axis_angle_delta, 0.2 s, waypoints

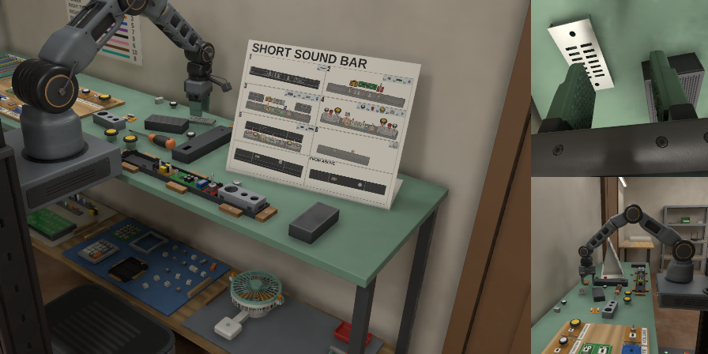R 588 3 62, -1 1 -100, -94 -35 1, 51. Base. Camera -631 -1153 695, 72 52 -46, 60 -80 4

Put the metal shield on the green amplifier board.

position: 2.5 2.2 -0.3; rotation: -0.32 -0.22 0.92 1.7
